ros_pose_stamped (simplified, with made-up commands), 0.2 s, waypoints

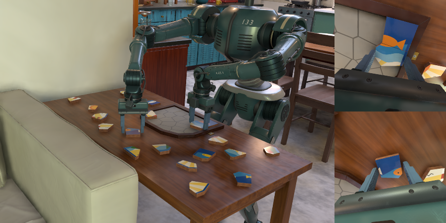R 568 -119 20, 0 0 -100, 80 -60 0, 63. L 331 18 28, 0 -2 -100, 11 99 -2, 72. Base. Camera 1445 884 605, -68 -64 -35, -70 72 5
right_pose: {position: {x: 0.5676, y: -0.1190, z: 0.0198}, orientation: {x: 0.895, y: 0.446, z: -0.001, w: 0.002}}
right_gripper: {position: 0.0634}
left_pose: {position: {x: 0.3310, y: 0.0176, z: 0.0284}, orientation: {x: 0.055, y: 0.998, z: -0.009, w: 0.000}}
left_gripper: {position: 0.0717}
base: {forward: 0.0000, left: 0.0000, turn_left: 0.000}

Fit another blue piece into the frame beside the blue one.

right_pose: {position: {x: 0.5675, y: -0.1188, z: 0.0200}, orientation: {x: 0.893, y: 0.450, z: 0.002, w: 0.003}}
right_gripper: {position: 0.0514}
left_pose: {position: {x: 0.3310, y: 0.0176, z: 0.0289}, orientation: {x: 0.054, y: 0.998, z: -0.009, w: 0.000}}
left_gripper: {position: 0.0817}
base: {forward: -0.0006, left: 0.0000, turn_left: 0.000}
